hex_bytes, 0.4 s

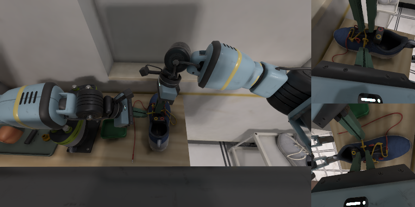R 9 409 276, -26 94 -20, -6 19 98, 14. L -50 442 268, 67 70 26, 14 23 -96, 3. Base. Head 0 54. Camera 1350, 0 81 59, 100 0 0

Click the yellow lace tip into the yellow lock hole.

7ED6E26D2755AA17C1DE877B8696848B87BE733FFF800800800800800
